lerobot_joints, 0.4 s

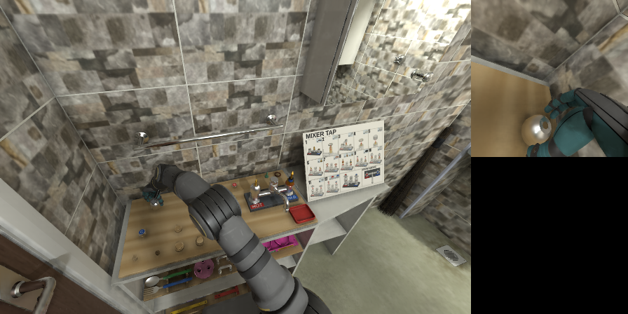R joints -32 51 -8 67 37 32 -47, 576 326 44, 0 0 -100, 65 76 0, 52, tips 12 7 105, 20 72 106, 5 71 106. Torso joints 424. Camera 23 137 667, 75 -21 -63, -27 -96 0
{"j1.pos": -32.2, "j2.pos": 50.9, "j3.pos": -8.3, "j4.pos": 66.6, "j5.pos": 36.9, "j6.pos": 32.4, "j7.pos": -46.8, "grip.pos": 65, "thumb_x.pos": 12.2, "thumb_y.pos": 6.8, "thumb_z.pos": 104.5, "index_x.pos": 20.2, "index_y.pos": 71.7, "index_z.pos": 105.7, "middle_x.pos": 5.2, "middle_y.pos": 71.5, "middle_z.pos": 105.7, "t1.pos": 423.6}

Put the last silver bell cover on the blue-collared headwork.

{"j1.pos": -31.5, "j2.pos": 52.3, "j3.pos": -7.0, "j4.pos": 67.2, "j5.pos": 37.4, "j6.pos": 30.4, "j7.pos": -48.3, "grip.pos": 65, "thumb_x.pos": 12.2, "thumb_y.pos": 6.2, "thumb_z.pos": 104.5, "index_x.pos": 20.2, "index_y.pos": 72.5, "index_z.pos": 105.7, "middle_x.pos": 5.2, "middle_y.pos": 71.7, "middle_z.pos": 105.7, "t1.pos": 423.6}
